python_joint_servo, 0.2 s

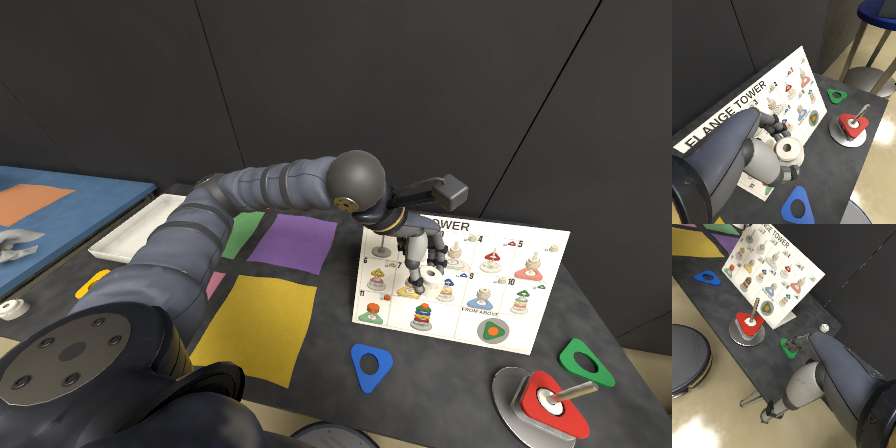R joints 50 110 -55 102 137 -68 -54, 350 -475 223, -12 12 -99, 71 70 -1, 96, tips 16 -12 123, 24 106 124, 7 106 125, -10 41 66, -22 39 59. L joints 78 41 -61 133 73 -81 85, 397 19 265, -22 -43 -88, -96 24 12, 43, tips 15 -15 125, 24 -73 125, 6 -72 125, -10 -42 56, -22 -42 51. Torso joints 687. Base. Head 30 42. Camera 123 42 586, 64 37 -67, 50 -87 0
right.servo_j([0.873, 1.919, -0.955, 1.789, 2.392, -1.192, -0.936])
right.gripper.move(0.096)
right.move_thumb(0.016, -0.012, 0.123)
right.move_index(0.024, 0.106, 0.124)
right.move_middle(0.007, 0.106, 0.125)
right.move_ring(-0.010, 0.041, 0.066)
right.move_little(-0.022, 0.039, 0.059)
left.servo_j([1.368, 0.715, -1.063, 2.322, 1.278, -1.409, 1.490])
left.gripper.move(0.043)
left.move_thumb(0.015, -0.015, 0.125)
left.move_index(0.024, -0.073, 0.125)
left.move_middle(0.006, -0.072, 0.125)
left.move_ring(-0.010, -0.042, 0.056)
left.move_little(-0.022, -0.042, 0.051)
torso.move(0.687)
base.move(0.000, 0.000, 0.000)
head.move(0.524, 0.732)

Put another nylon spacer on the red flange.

right.servo_j([0.873, 1.919, -0.955, 1.788, 2.394, -1.194, -0.937])
right.move_thumb(0.016, -0.013, 0.123)
right.move_index(0.023, 0.106, 0.124)
right.move_middle(0.007, 0.107, 0.125)
right.move_ring(-0.010, 0.040, 0.066)
left.servo_j([1.392, 0.558, -1.141, 2.288, 1.150, -1.451, 1.618])
left.gripper.move(0.028)
left.move_thumb(0.017, -0.033, 0.122)
left.move_index(0.023, -0.063, 0.123)
left.move_middle(0.006, -0.064, 0.123)
left.move_ring(-0.010, -0.042, 0.057)
